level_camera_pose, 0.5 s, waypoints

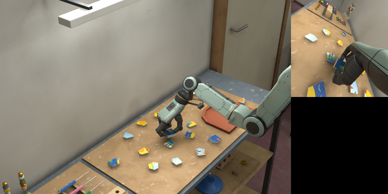R 83 1187 1514, 0 100 0, -90 0 -43, 22, tips 22 27 129, 23 84 130, 8 53 77, -13 50 68. Base. Camera 1227, -1 54 84, 100 2 0
R521797629500600500410500457022t500500500i500500500m500500500r500500500 B500500500

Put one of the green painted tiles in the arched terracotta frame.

R547794636500600500400500497007t500506498i500495499m500501499r499502499
